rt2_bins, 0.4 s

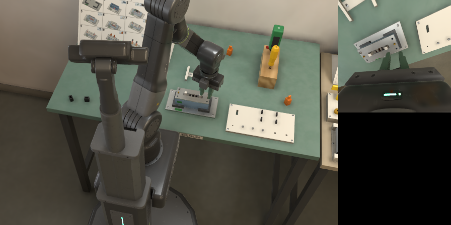R 331 -200 108, 0 0 -100, -31 -95 0, 23. Base. Camera -758 -253 1432, 59 11 -80, 20 -98 2

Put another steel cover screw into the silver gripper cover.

0 99 45 125 130 128 70 202 128 128 128
